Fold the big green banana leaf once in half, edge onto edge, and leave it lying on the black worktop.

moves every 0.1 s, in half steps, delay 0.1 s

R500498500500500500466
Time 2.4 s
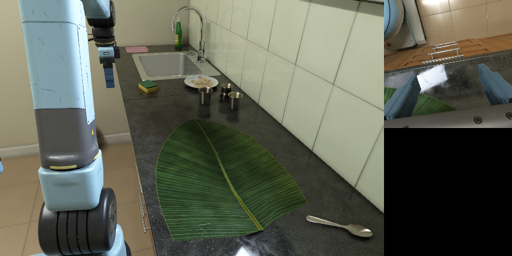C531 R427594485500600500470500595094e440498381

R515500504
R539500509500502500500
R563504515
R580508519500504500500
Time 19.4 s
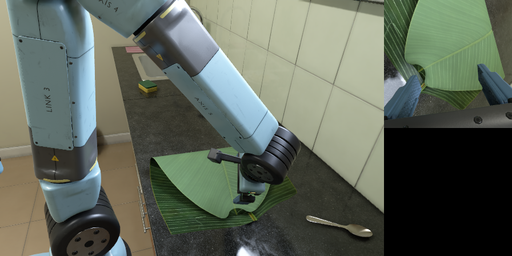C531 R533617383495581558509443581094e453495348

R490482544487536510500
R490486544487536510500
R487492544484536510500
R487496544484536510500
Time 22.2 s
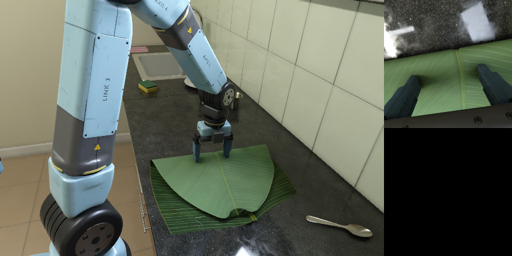C531 R520637430500600500596500527094e467498372

hold
hold
hold
hold
R500466500
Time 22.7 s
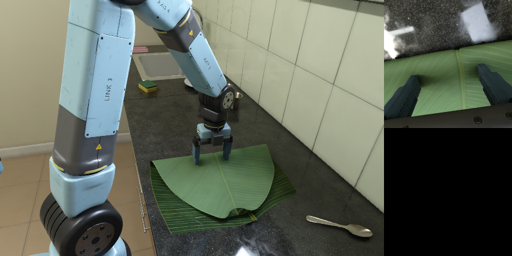C531 R520638430500600500596500527094e468499373

R500434500
R494410501
R489404501
R473404504
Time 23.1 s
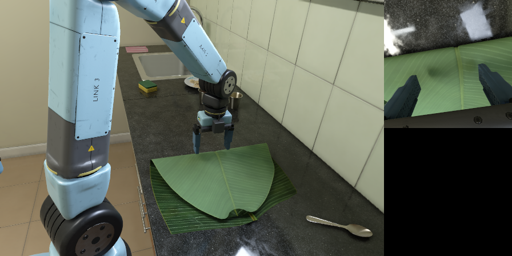C531 R520624430500600500596500527094e462497367

R458414507
R450426511
R447440511
R450452511
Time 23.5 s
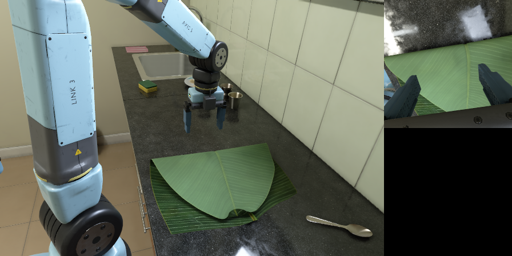C531 R511607431500600500596500527094e450495357

R457462509
R473478504
hold
hold
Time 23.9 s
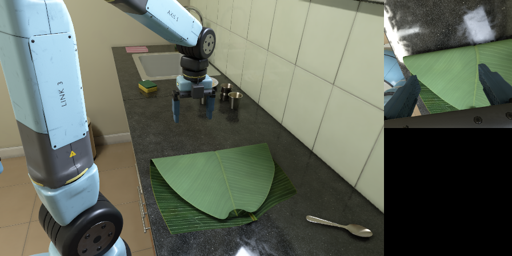C531 R503601433500600500596500527094e444494352

hold
hold
hold
R500498500
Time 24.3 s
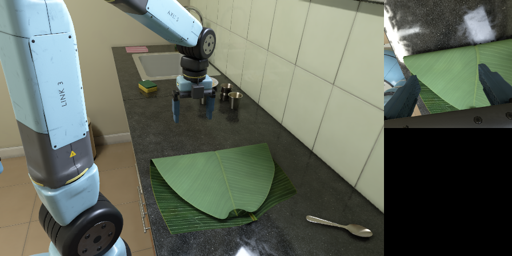C531 R504601433500600500596500527094e444494352

hold
hold
R500498500
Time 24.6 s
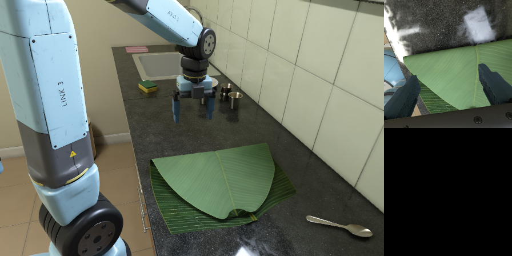C531 R504601433500600500596500527094e444494352

done
